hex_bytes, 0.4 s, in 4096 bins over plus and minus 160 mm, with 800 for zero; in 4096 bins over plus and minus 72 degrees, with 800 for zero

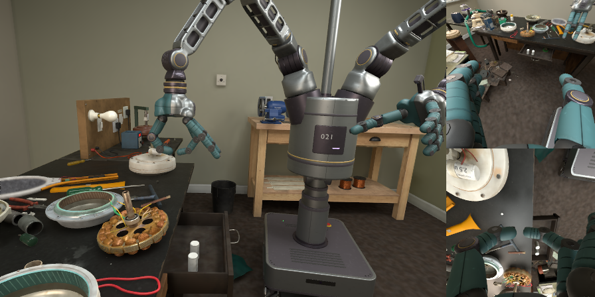R -176 241 979, 0 100 0, 100 0 -2, 14, tips 0 -24 207, 37 162 209, 0 18 209, -37 162 209. L 537 108 828, -82 43 -37, -40 3 92, 202, tips 0 120 232, 37 -117 234, 0 -117 234, -37 -117 234. Camera 496, 1 21 98, 100 -4 0

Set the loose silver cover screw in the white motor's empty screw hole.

7F67FF8137FF80D7DDEC28008008008008008008008008008008008007FF8007FF800800800000800800800800800800800800800800800800
